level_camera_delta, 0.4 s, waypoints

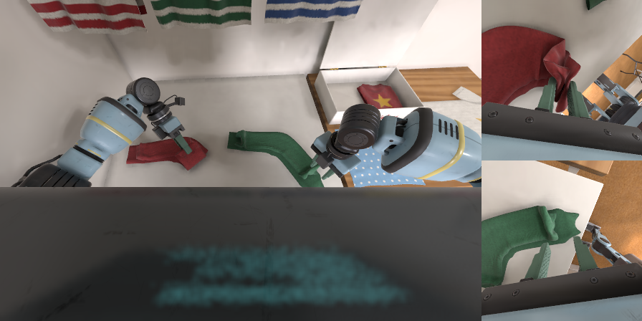R 243 514 243, 0 100 0, 54 1 -84, 40. L -186 540 332, 40 84 -36, 62 -54 -57, 20. Base. Head 0 62. Camera 728, 0 88 47, 100 0 0

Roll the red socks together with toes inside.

R500500500 L523501480536500540500
